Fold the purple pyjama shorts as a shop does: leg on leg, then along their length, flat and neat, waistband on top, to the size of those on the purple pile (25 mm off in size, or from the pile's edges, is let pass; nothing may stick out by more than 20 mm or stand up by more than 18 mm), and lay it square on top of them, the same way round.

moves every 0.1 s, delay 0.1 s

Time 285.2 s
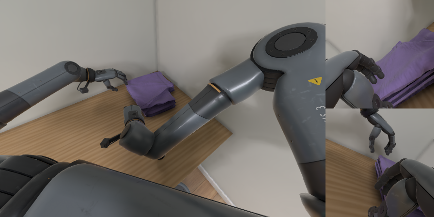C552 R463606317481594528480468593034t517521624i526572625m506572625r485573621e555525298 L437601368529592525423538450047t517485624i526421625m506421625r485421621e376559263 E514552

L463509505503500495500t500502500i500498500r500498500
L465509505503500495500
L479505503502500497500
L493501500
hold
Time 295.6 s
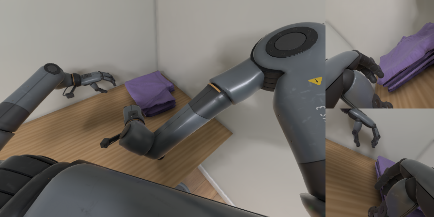C552 R463605317482594528480468593034t517521624i526572625m506572625r485573621e555524298 L423604369535589528425544451049t517485624i527420625m506420625r484420621e378572259 E514552

L535489504495500506500t501489499i500506500m500504500r500505500e497472518
L536490504495500506500t500497500i500503500r500503500e499472519
L536490504496500506500t500494499i500504499r500503500e501472520
L536492505496500506500t500502500i500501500r500501500e504474523
L537496505496500506500t500499500i500501500m500501500r500503500e507479526
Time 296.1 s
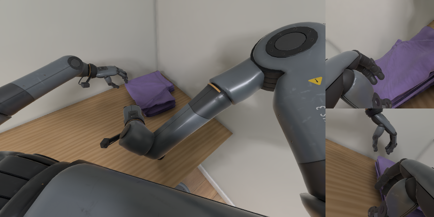C552 R463606317482594528480468593034t517521624i526572625m506572625r485573621e554525298 L442599372524595520420531448038t517479623i526425624m506423625r485424621e377557268 E514552

L536498506496500506500t500493499i500504500m500503499
L537500506495500506500t500499500i500502500m500503500r500503500
L538499506495500506500t500498500i500502500m500502500
L538500506496500506500t500503501i500500501m500500501r500501500
L538499506496500506500t500501500i500500501r500501500
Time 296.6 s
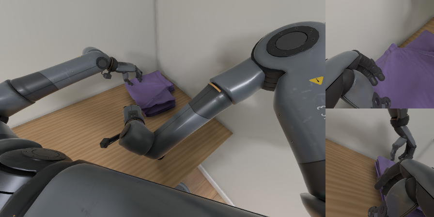C552 R463605317482594528480468593034t517521624i526572625m506572625r485573621e555524298 L461598375512599510417516446033t517477623i526427624m506426625r485428621e382554284 E514552

L539499506496500506500t500494499i500504499m500503499
L539501507495500506500t500501500i500501499m500503499
L537503509495500507500t500501501i500501500
L537504510495500507500t500503501
L537504510495500507500
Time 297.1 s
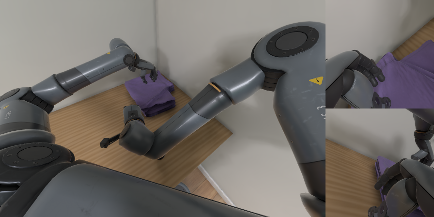C552 R463605317482594528480468593034t517521624i526572625m506572625r485573621e555524298 L482599379500600501416500446032t517477624i526429625m506429624r485429621e396562302 E514552

L537505510495500507500
L536505510495500507500
L529511509497500505500
L521518507
L511524504500499500500
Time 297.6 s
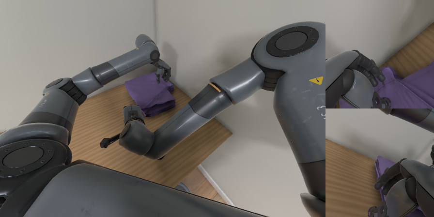C552 R463605317482594528480468593034t517521624i526572625m506572625r485573621e554524298 L499604384488599492417486446032t517478624i526429625m506429624r485429621e416564317 E514552

L503524502
L500517500
L500507500
Lm500500501
Li500499500
